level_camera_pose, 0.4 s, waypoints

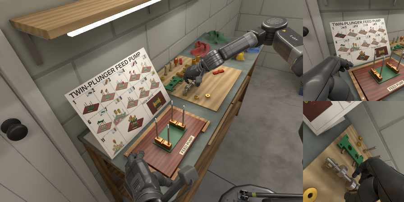R 180 568 779, 19 95 25, -80 0 60, 24, tips 15 19 124, 15 74 125, 6 44 74, -10 40 66, -22 39 60. L -26 457 242, 29 79 54, 73 18 -66, 96, tips 15 12 123, 21 -106 124, 4 -106 125, -13 -107 122, -28 -104 102. Base. Camera 610, -5 65 75, 100 8 0
R545642445519595525420500560024t500500500i500500500m500500500r500500500l500500500 L493614311529579554573518434096t500500500i500500500m500500500r500500500l500500500 B500500500

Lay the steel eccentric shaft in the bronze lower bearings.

R545642445519595525420500560015t500507500i500493500
